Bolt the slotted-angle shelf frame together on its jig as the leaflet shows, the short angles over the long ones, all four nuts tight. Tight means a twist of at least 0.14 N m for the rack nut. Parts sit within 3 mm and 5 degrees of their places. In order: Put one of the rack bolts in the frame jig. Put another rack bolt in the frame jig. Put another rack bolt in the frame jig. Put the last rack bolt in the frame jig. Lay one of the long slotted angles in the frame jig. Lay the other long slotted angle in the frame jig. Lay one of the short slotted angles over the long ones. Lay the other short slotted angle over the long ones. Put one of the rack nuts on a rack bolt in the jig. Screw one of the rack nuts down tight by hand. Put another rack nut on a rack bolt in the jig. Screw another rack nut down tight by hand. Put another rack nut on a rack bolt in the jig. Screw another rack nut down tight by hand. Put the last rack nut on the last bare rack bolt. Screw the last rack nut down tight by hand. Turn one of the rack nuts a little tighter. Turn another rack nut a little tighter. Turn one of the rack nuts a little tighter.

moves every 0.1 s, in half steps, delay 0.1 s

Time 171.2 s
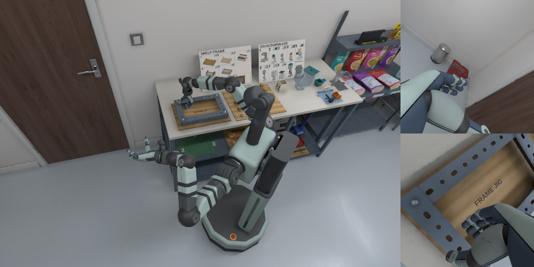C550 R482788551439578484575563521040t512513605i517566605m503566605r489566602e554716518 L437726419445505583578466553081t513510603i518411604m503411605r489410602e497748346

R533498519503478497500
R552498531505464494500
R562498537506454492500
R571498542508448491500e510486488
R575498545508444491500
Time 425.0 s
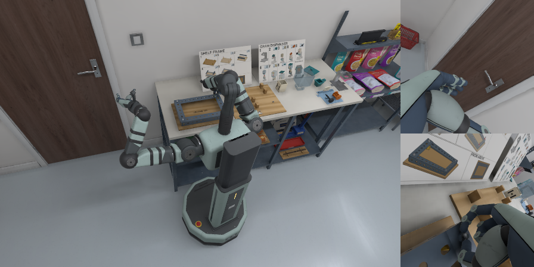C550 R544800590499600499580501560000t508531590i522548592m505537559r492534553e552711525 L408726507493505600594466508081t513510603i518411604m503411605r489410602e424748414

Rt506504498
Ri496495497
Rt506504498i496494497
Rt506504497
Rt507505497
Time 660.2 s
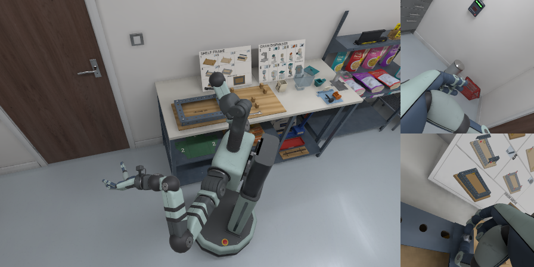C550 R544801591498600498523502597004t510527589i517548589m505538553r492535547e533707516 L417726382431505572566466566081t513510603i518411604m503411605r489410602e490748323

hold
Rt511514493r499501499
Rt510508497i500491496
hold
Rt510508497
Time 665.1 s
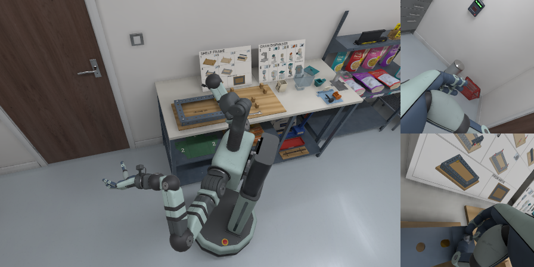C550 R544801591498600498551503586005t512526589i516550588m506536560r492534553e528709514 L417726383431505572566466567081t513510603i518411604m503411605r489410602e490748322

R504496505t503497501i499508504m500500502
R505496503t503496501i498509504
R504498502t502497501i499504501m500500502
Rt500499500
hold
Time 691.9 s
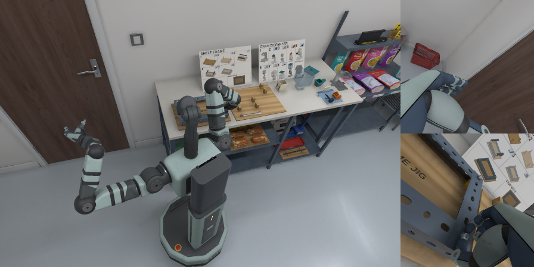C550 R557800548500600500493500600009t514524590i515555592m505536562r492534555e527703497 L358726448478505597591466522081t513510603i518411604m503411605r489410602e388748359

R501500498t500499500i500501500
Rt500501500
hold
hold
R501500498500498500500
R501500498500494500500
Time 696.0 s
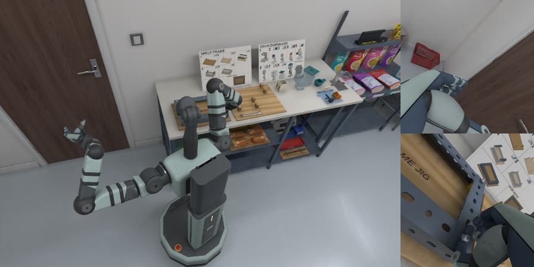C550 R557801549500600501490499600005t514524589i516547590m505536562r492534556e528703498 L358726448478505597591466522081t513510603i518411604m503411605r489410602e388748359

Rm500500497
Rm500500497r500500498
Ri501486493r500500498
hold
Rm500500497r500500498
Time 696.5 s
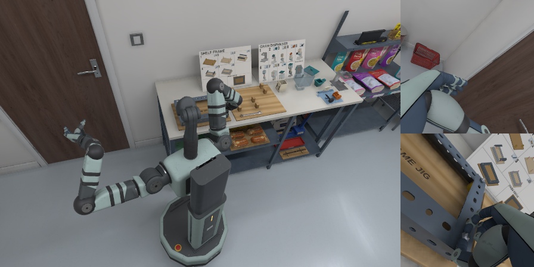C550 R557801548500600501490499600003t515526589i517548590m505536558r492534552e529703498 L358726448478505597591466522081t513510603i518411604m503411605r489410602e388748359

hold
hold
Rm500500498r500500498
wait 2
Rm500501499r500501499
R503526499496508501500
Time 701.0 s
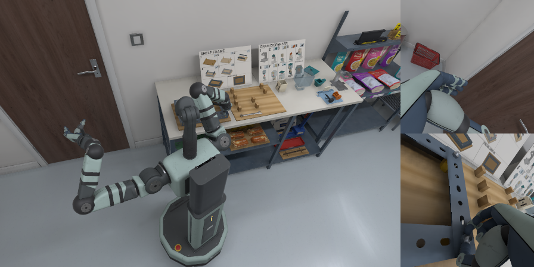C550 R556801548497600497546504589004t508526589i516548589m505537553r491536547e508709495 L357726448478505597591466522081t513510603i518411604m503411605r489410602e388748359

hold
hold
Rt511509496i501491496
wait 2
Rt511509497
hold
Rt511505499i501494498
hold
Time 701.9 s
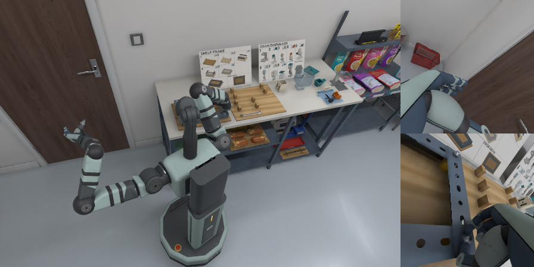C550 R556801548497600497546504589004t508526589i516548589m505537553r491536547e507709495 L357726448478505597591466522081t513510603i518411604m503411605r489410602e388748359

R508528494
hold
Rt510505499
Rt510502500i500496499
hold
R506528496496504501500
R506528496496508501500
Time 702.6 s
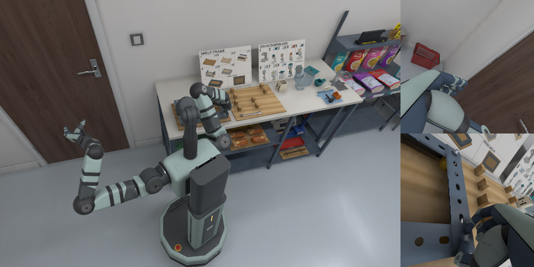C550 R557801548498600497547504588005t512526589i518549588m505537553r491536547e507709495 L357726448478505597591466522081t513510603i518411604m503411605r489410602e388748359

R503528497496510501500t509502500
R503504505500500500500t509501500
Rt509501500
Rt509501499
Rt509501499
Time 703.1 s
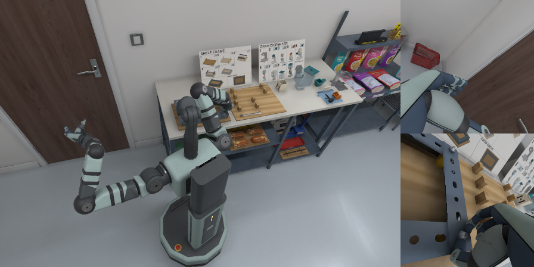C550 R558801547498600497548504588005t516525590i517548589m505537553r491536547e507709494 L358726448478505597591466522081t513510603i518411604m503411605r489410602e388748359

R496506507t509501499
Rt506501499
Rt502501500i500498499
R499504502t496499501i500501500
R501500498
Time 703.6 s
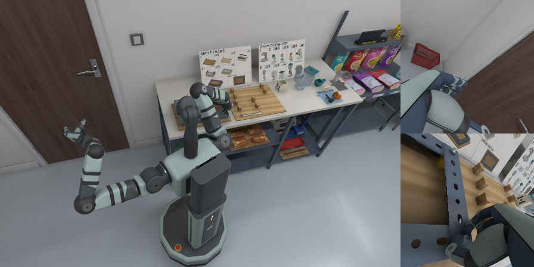C550 R557801549498600497548504588004t523526589i517547588m505537553r491536547e507709494 L358726448478505597591466522081t513510603i518411604m503411605r489410602e388748359

Rt497498501i500502501
R504500499t497498500i500502500
R504498499t498497501i500503500
Rt498497500i500502500
R503498499t498498500
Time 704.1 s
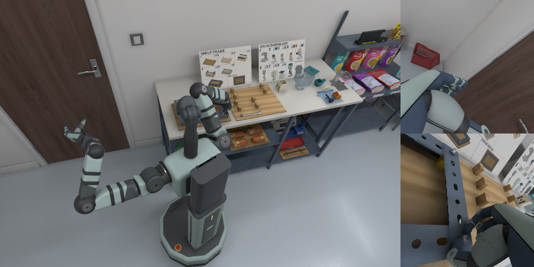C550 R557800548498600497548504588009t519523590i517550589m505537553r491536547e506708494 L358726448478505597591466522081t513510603i518411604m503411605r489410602e388748359

R502496501i500501500
R502496501t498501500i499503501m500499504r500499504
Rt498502501i498504502m500499506r501498505
R503498499t498502501i498504502m500499507r501498506
Rm500500505r500499504
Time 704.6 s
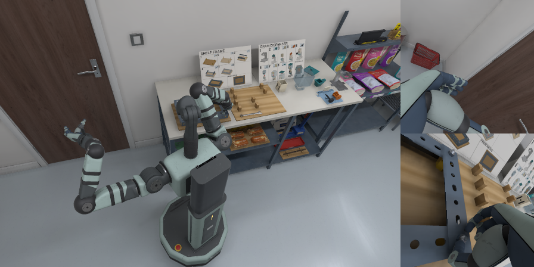C550 R557800548498600497548504588010t516523590i515554591m505536558r492534552e507708493 L358726448478505597591466522081t513510603i518411604m503411605r489410602e388748359

Rt498501500m500500503r500500503
Rt499500500r500500502
R502490501t499498500i500502500
R502470501t499498500
R489458503500496500500m500500501
R470458507500490500500i499501500
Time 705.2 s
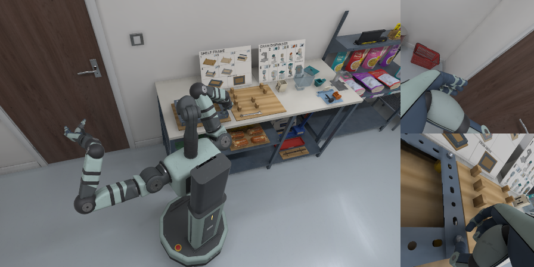C550 R557795549498600497548504588012t514522590i515557591m505536561r492534555e506706489 L358726448478505597591466522081t513510603i518411604m503411605r489410602e388748359

R445472513500482500500
R421488522500474500500r500500501
R405498527502470501500e474504477
R396502527502466501500e494492475
R392500528502464501500e514482477
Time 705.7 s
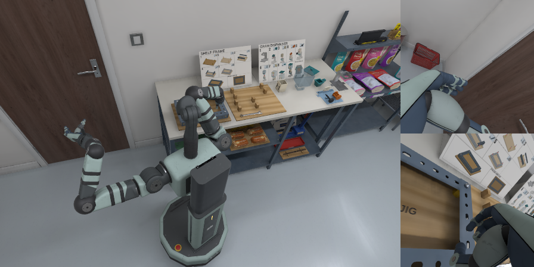C550 R540790553499600497531503595013t514521590i514557591m505536562r492534555e501706483 L358726448478505597591466522081t513510603i518411604m503411605r489410602e388748359

R393500530502466501500e523480489
R393500530502466501500e513492500
R393500530502464501500e508500509
R393500530502464501500e504504514
R391498529501466503500
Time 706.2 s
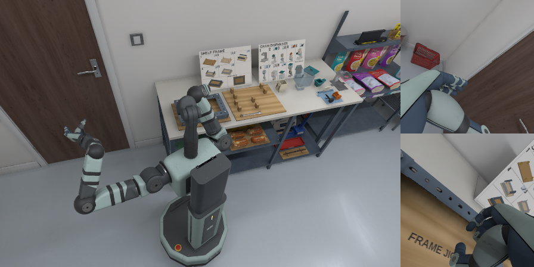C550 R511791561500600498499502600013t514521590i514557591m505536562r492534556e504703480 L358726448478505597591466522081t513510603i518411604m503411605r489410602e388748358

R392500528501466503500e496514526
R396500529502466501500e500516532
R405500527502468501500
R421500522502474501500
R440508516501480503500
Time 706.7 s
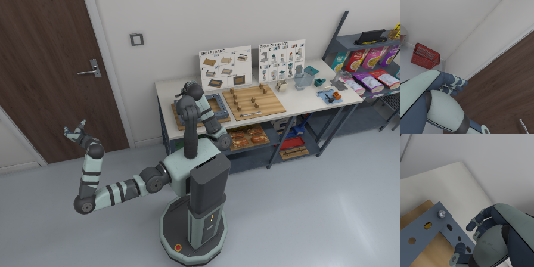C550 R479790570500600499465501594013t514521590i514557591m505536562r492534556e502708488 L358726448478505597591466522081t513510603i518411604m503411605r489410602e388748358

R464520507501488503500
R484520503502494501500
R497510501
hold
R503500499499500502500
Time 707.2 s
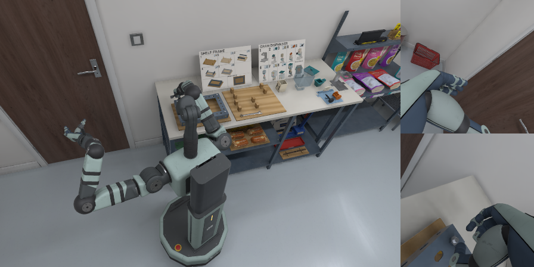C550 R472794572500600500458500591013t514521590i514557591m505536562r492534556e500711491 L358726448478505597591466522081t513510603i518411604m503411605r489410602e388748358

R503500499
hold
R504506501
R504518501500498500500
R504526501
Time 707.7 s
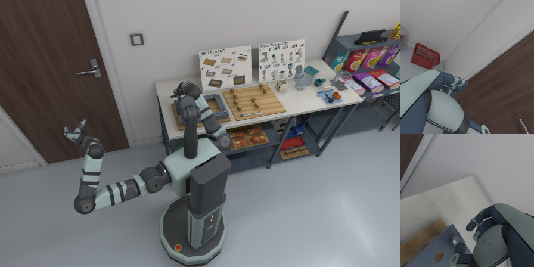C550 R472794572500600500458500591013t514521590i514557591m505536562r492534556e500711492 L358726448478505597591466522081t513510603i518411604m503411605r489410602e388748358

R504528501
R504520501
hold
R503500499
hold
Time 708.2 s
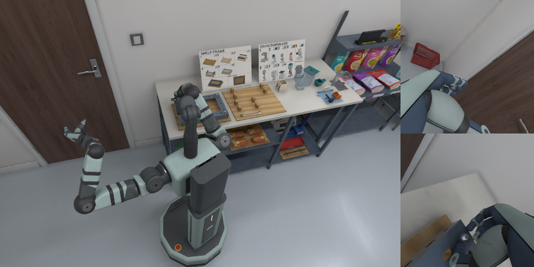C550 R472800572500600500457500590013t514521590i514557591m505536562r492534556e500713494 L358726448478505597591466522081t513510603i518411604m503411605r489410602e388748358

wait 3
R502498501
hold
hold
R504498499500502500500
R504498499500516500500t500501500
R503498497502528501500t501504499i501497499m500500499r500500499
R501502496501520498500t501501500i500499500m500500501r500499500e496500494
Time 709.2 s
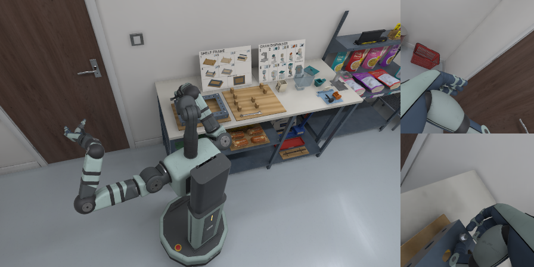C550 R472800572500600500464500593013t514522590i514557591m505536562r492534556e499713493 L358726448478505597591466522081t513510603i518411604m503411605r489410602e388748358

R503504499t500502499i500498499m500501500r500500499
R504506501t501506498i501494498m500500498r500500498
Rt500499500i500500501m500501500r500501500
R503504499t500503499i500497500m500500499r500500499
Rt500504499i500497499m500500497r500500498
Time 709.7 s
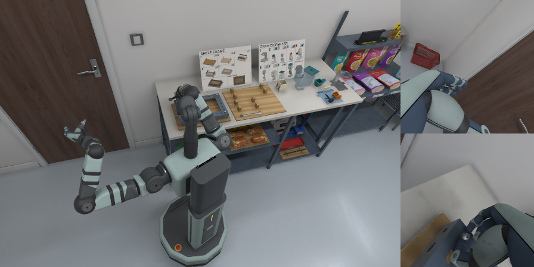C550 R472800572500600500470500595008t515525589i515553590m505537561r492534554e498713492 L358726448478505597591466522081t513510603i518411604m503411605r489410602e388748359

Rt500503500i500498500m500500497
Rr500500498
Rt500501501i499501502m500500497r500500498
R502508501t500500501
R502514501i499502502m500500499r500501499
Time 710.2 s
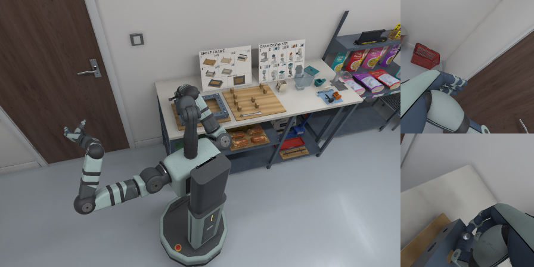C550 R472800572500600500470500595005t514526589i515551590m505537556r492534551e498713493 L358726448478505597591466522081t513510603i518411604m503411605r489410602e388748359

R503518499m500500502r500501501
R503520499t500499501m500500503
R502522501i499503501m500500503r500500502
Rr500499502
Ri499503502m500500502
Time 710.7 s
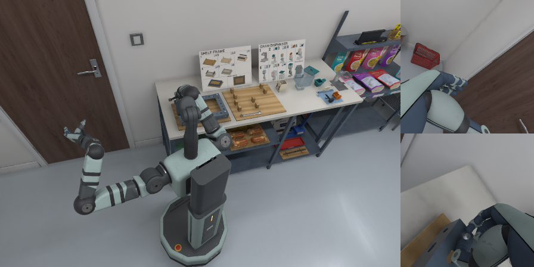C550 R472801572500600501470499595005t514526589i515551589m505536559r492535552e498714493 L358726448478505597591466522081t513510603i518411604m503411605r489410602e388748359

hold
Rt500500501i499502502r500500501
R502524501498500499500t501505499i501497500r500500499
R502528501t501511496i501492497m500500498r500501498
R502530501t502516494i502488495m500500497r500500498
R502530501r500500498
R502532501i502488495m500500497r500500498
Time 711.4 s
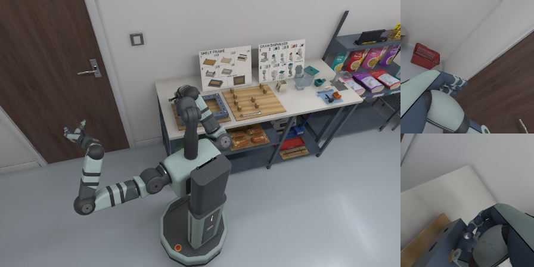C550 R472801572500600502470498595004t514527588i516550588m505536559r492534552e498714493 L358726447478504597591466522081t513510603i518411604m503411605r489410602e388748359

Rr500500498
R502534501m500500497r500500498
hold
Rm500500498r500501498
hold
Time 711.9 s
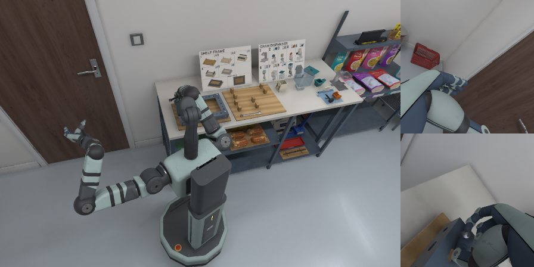C550 R473801572500600502470498595003t515527588i518549589m505536554r492535549e498714493 L358726447478504597591466522081t513510603i518411604m503411605r489410602e388748359

hold
R500534500496502499500m500501499r500501499
R500534500494512498500
R500536500492524497500
R502534501492530497500
R502536501492532497500
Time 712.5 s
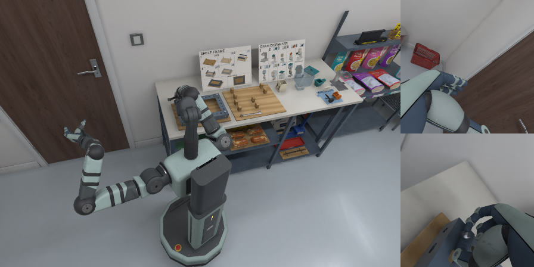C550 R473801572500600500481500598004t514527588i519549589m505537553r492536547e496715492 L358725447478504597591466522081t513510603i518411604m503411605r489410602e388748359

R504536501490534499500
R504536501490530499500
R506536502492520497500
hold
hold
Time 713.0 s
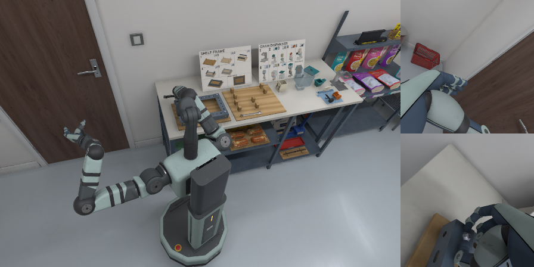C550 R472801572499600497504503600004t511527589i519549588m505537553r492536547e494716492 L358726447478504597591466522081t513510603i518411604m503411605r489410602e388748359

hold
R506536500494504498500
R508536496494506498500
R508536494494506498500
R511536493495506496500
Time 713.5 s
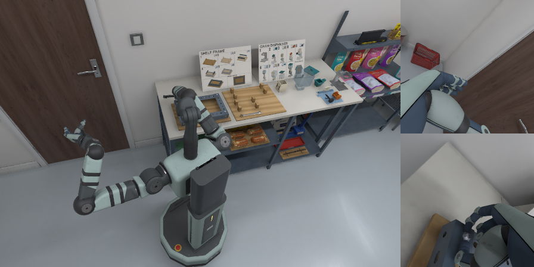C550 R472801572498600497506503600004t511527589i519549588m505537553r492536547e494716491 L358726447478505597591466522081t513510603i518411604m503411605r489410602e388748359

hold
hold
hold
Rt511515493
Rt510509497i498493497
hold
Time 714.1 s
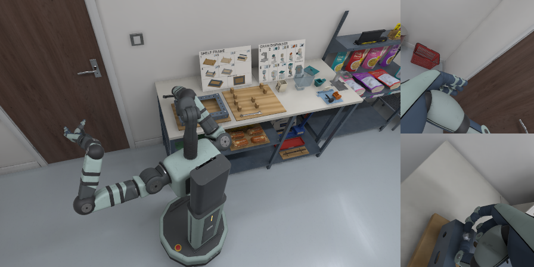C550 R472801571499600498507502600004t511527588i519550588m505537553r492536547e494716491 L358726448478505597591466522081t513510603i518411604m503411605r489410602e388748359

hold
Rt510508497
Rt510509497i500492498
Rt509505499i500493499
Rt510505499
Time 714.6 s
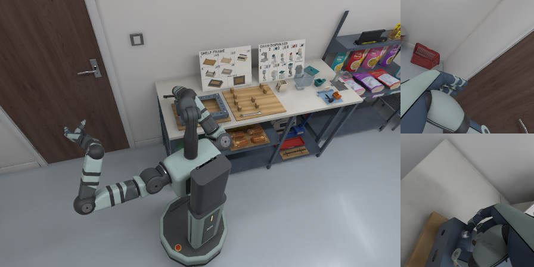C550 R473801571499600497507503600004t515527588i517550588m505537553r492536547e494716491 L358726448478505597591466522081t513510603i518411604m503411605r489410602e388748359

hold
Ri501494499
R497534495t509505499
Rt509503499
R499506504500500500500t506502499i500496499
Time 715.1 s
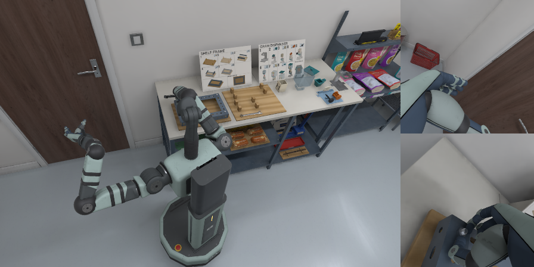C550 R475801571499600497508503600004t520527588i517548587m505537553r492536547e494716491 L358725447478505597591466522081t513510603i518411604m503411605r489410602e388748359

R496512501498500499500t501501500i500499500
R493520496496500499500t497500500i500501500e501506509
R491518495t497499500i500502500e504504512
R493514496t497498501e505502510
R493512496t498498501
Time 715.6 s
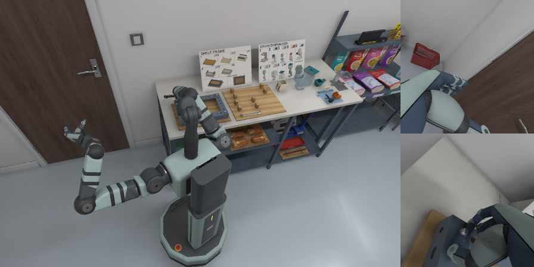C550 R474801571499600497509504600005t521526587i517550587m505537553r492536547e495715491 L358725448478505597591466522081t513510603i518411604m503411605r489410602e388748359

R496510494i500501501
R497508495t499499501
R497506495
R497504495
Rt500499501
Ri500500501
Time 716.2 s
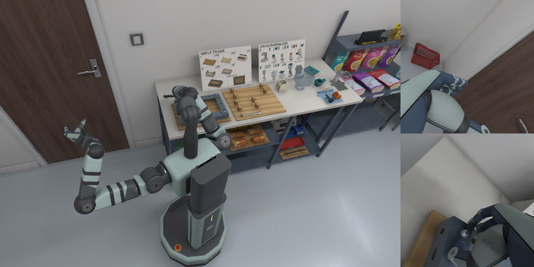C550 R474801571500600496509504600007t519525588i517551587m505537553r492536547e496714491 L358726448478505597591466522081t513510603i518411604m503411605r489410602e388748359

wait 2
R499502497t500498500i500501501
Rt500497500
R499500497t500498500
R499498496t501500500
hold
Rt500501500
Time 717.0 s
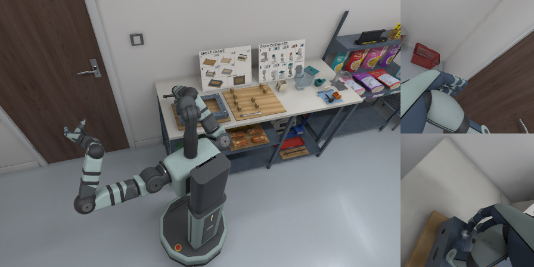C550 R473801571500600495508505600009t519523588i517553589m505537553r492536547e496714491 L358726448478505597591466522081t513510603i518411604m503411605r489410602e388748359

R503500499
hold
R502500501500498500500t495500502i498503503m500499509r500498508
R499498504504490501500i498501502
R498494506508478501500i499503503
R500496506508466501500i498503502
R501498504504458501500i499502501
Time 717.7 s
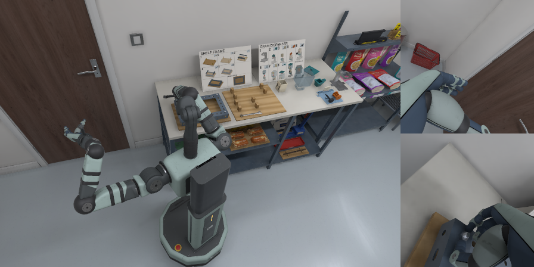C550 R472800572500600499496501600010t515524590i515555591m505536562r492534555e497713491 L358726448478505597591466522081t513510603i518411604m503411605r489410602e388748359

R504500501499462502500
R504498499499470502500
R503498499500484500500
Ri500499500
hold
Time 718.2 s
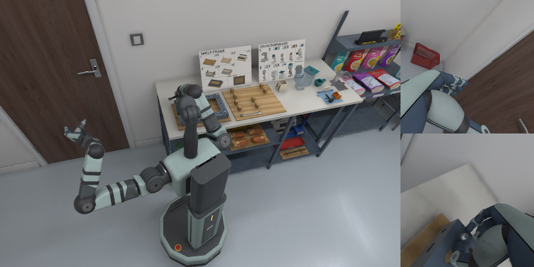C550 R473800572500600500471500596010t515524590i514556592m505536562r492534555e502711494 L358726448478505597591466522081t513510603i518411604m503411605r489410602e388748359

hold
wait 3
R504500499
hold
hold
hold
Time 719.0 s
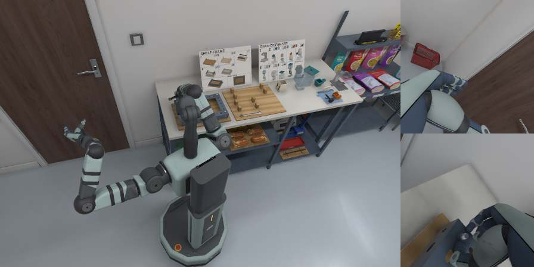C550 R473800572500600500471500596010t514523590i514555592m505536562r492534555e502712494 L358726448478505597591466522081t513510603i518411604m503411605r489410602e388748359

hold
hold
R500502500500490500500
R500502500502482501500
R502504501
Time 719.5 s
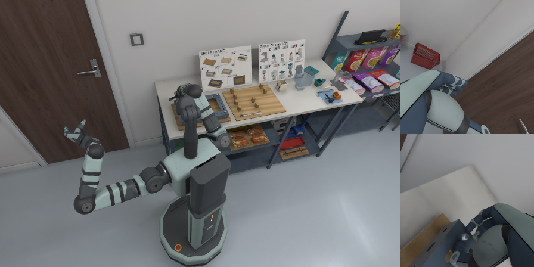C550 R472800572500600500465500594010t514523590i514555592m505536562r492534555e503711495 L358726448478505597591466522081t513510603i518411604m503411605r489410602e388748359

R503506499499496502500i500501500
R501506498
R501508498
hold
hold
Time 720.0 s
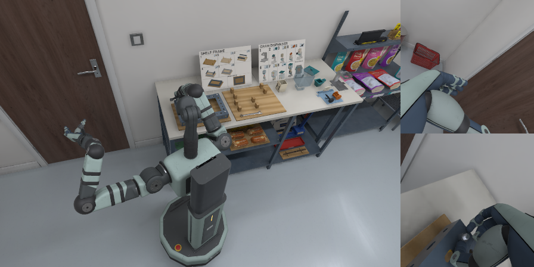C550 R472800572499600500464499593010t514524590i515555591m505536562r492534555e503712495 L358726448478505597591466522081t513510603i518411604m503411605r489410602e388748359

R503510499498502499500
R503514499496506499500i499502502
R503518499494510498500t500499501
R503520499492510497500
R503520497494508498500t501499502i499503503
R503520497
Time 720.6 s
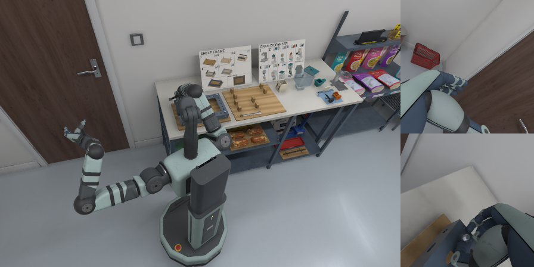C550 R472800572500600499469501595009t514524590i515554590m505536562r492534555e502712496 L358726448478505597591466522081t513510603i518411604m503411605r489410602e388748359

Ri499504504
Rt502499502
Ri499504504
R503522497t501499501i499499502
R503526497i500497502
R503530497
R504532495i500497502
Ri500497502
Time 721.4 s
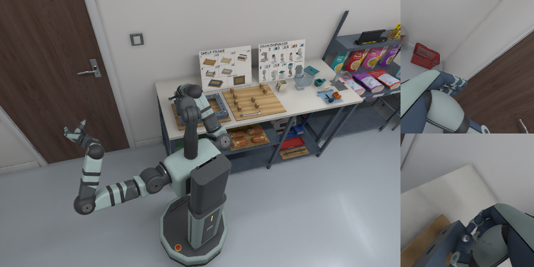C550 R472800573499600499470501595009t514523590i515552590m505536562r492534555e502713496 L358726448478505597591466522081t513510603i518411604m503411605r489410602e388748359

hold
R504534495i500497502
Ri500497502
hold
Ri500497502
R504536495
Ri500498502
R504534495i500498502
hold
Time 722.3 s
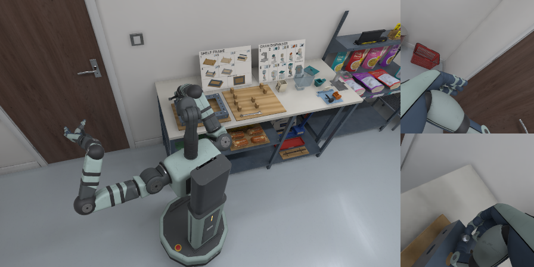C550 R472801573499600499470501596006t514523589i516546589m505536562r492534555e502713496 L358726447478505597591466522081t513510603i518411604m503411605r489410602e388748359

Ri499502502
Rt501506499i500497500m500500499r500500499
Rt502512496i502492496m500500497r500500497
R504534495t502517493i502487493
Ri502487493m500500497
Rm500500497r500500498
Rr500500498
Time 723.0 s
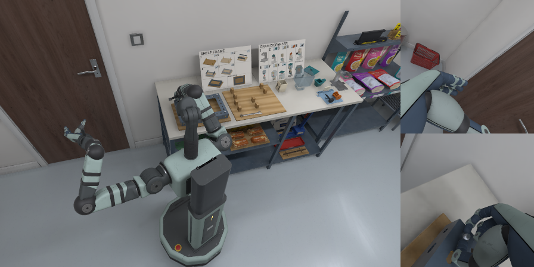C550 R472801572499600499470501595004t513526589i517547589m505537559r492534552e502713496 L358726447478505597591466522081t513510603i518411604m503411605r489410602e388748359

R505536497495502496500
Ri503486493m500500497r500500498
hold
hold
R504534499m500501498r500501498
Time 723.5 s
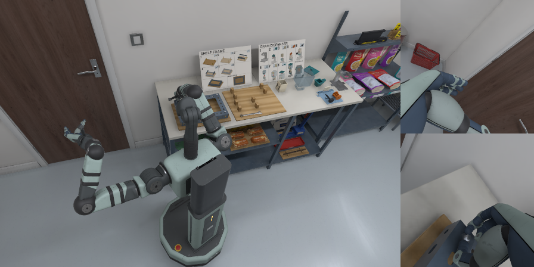C550 R472801572499600499470501595004t512526589i516548589m505537554r492534549e502713496 L358726447478505597591466522081t513510603i518411604m503411605r489410602e388748359

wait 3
Rr500501499
R507536498494508498500
R507536498492518497500
R507534498491526495500
R508534496491530495500
